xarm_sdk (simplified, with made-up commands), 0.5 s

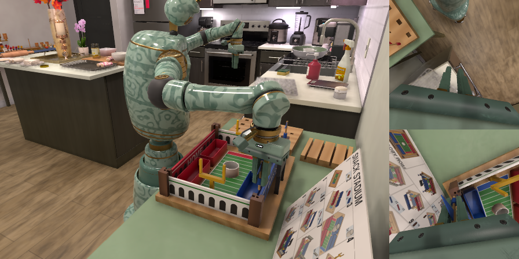R 308 -715 170, 1 1 -100, -74 67 0, 12. L 429 265 266, -1 -1 -100, -25 97 -1, 15. Base. Camera 111 -1271 566, 5 91 -41, 100 -6 0
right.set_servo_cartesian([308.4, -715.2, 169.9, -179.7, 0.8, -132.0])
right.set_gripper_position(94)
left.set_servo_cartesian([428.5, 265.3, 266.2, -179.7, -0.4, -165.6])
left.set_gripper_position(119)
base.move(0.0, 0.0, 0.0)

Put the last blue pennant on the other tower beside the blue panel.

right.set_servo_cartesian([308.1, -717.3, 152.6, -179.5, 0.7, -132.0])
right.set_gripper_position(2)
left.set_servo_cartesian([428.6, 265.5, 266.1, -179.7, -0.5, -165.6])
